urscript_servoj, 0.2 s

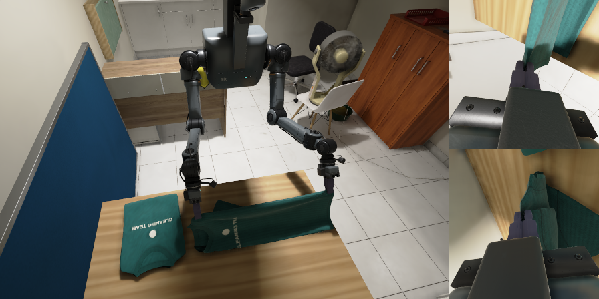R joints 29 1 10 79 -8 -67 87, 720 -304 951, 66 1 -75, -75 -1 -66, 4. L joints 29 -7 17 82 8 -68 -115, 706 322 950, 66 1 -75, -75 0 -66, 4. Torso joints 462. Base. Camera 1142 -273 1838, -65 13 -75, 18 98 1
servoj([0.5137, 0.0105, 0.1701, 1.3792, -0.1334, -1.1721, 1.5180]) # right
rq_move(244) # right
servoj([0.5092, -0.1144, 0.2993, 1.4354, 0.1347, -1.1883, -2.0111]) # left
rq_move(245) # left
set_torso([0.462])
set_base([0.000, 0.000, 0.0000])

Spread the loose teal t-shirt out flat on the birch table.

servoj([0.4639, 0.0115, 0.1717, 1.4260, -0.1503, -1.1603, 1.5320]) # right
rq_move(251) # right
servoj([0.4661, -0.1273, 0.3083, 1.4766, 0.1228, -1.1804, -2.0145]) # left
rq_move(249) # left
set_base([0.000, 0.000, 0.0004])
